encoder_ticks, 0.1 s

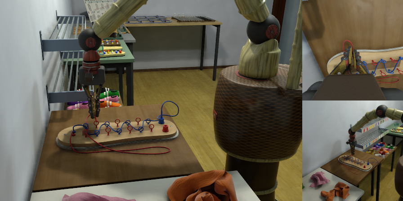R joints -12 35 35 61 0 50 100, 715 141 60, -1 0 -100, -100 -3 1, 3. Torso joints 202. Camera 576 1277 556, -6 -93 -37, -100 7 1
1917,2445,2442,2737,2049,2618,3184,3,202

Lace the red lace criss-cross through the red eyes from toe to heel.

1904,2450,2440,2734,2047,2619,3203,0,202
